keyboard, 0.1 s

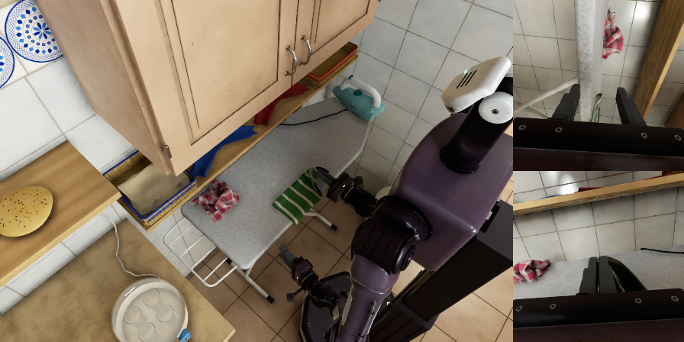R 225 1127 796, -73 -3 68, 68 7 73, 2. L 78 1243 525, -60 10 79, -6 -99 8, 50. Base. Camera 2140, -1 81 58, 100 2 0

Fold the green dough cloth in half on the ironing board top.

R> a1 s1 x2
